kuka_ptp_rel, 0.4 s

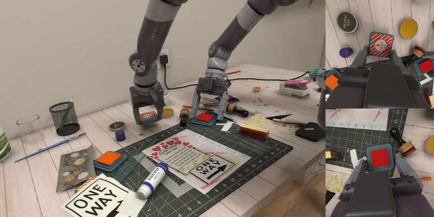R joints -14 68 24 46 -140 -54 56, 518 50 22, -18 49 -85, 94 35 0, 86. L joints 9 47 41 54 30 22 -55, 604 230 48, 34 -13 -93, -34 -94 1, 66. Torso joints 696. Camera -25 565 378, 78 -49 -39, -57 -82 -11

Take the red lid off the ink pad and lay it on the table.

R: PTP_REL {A1 1.63, A2 -13.73, A3 6.62, A4 11.25, A5 3.62, A6 1.80, A7 -5.11}
R: GRIP(89.5)
L: PTP_REL {A1 -0.12, A2 4.35, A3 0.24, A4 -3.22, A5 1.37, A6 -1.68, A7 -1.01}
L: GRIP(56.1)
